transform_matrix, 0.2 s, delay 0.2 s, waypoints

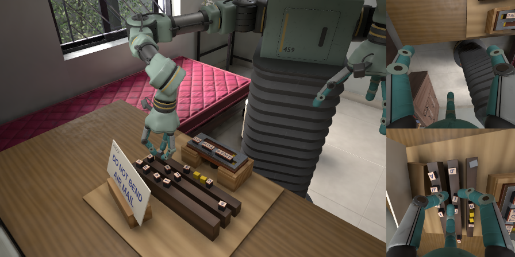R 511 -362 136, 7 -14 -99, -48 86 -15, 25, tips 0 -13 147, 21 12 147, -21 12 147. L 462 110 344, 0 0 -100, 0 -100 0, 142, tips 0 82 147, 71 -41 147, -71 -41 147. Base. Camera 1075 -83 659, -78 -24 -58, -30 95 0
right matrix: -0.873 -0.484 0.066 0.511 -0.488 0.862 -0.139 -0.362 0.010 -0.153 -0.988 0.136; gripper: 0.025; thumb: 0.000 -0.013 0.147; index: 0.021 0.012 0.147; middle: -0.021 0.012 0.147
left matrix: 1.000 0.002 -0.002 0.462 0.002 -1.000 0.001 0.110 -0.002 -0.001 -1.000 0.344; gripper: 0.142; thumb: 0.000 0.082 0.147; index: 0.071 -0.041 0.147; middle: -0.071 -0.041 0.147
base: 0.000 0.000 0.000

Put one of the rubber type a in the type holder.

right matrix: -0.990 0.137 -0.029 0.530 0.140 0.971 -0.196 -0.419 0.001 -0.198 -0.980 0.133; thumb: 0.000 -0.013 0.146; index: 0.022 0.011 0.148
left matrix: 1.000 0.002 -0.001 0.462 0.002 -1.000 0.000 0.110 -0.001 0.000 -1.000 0.344
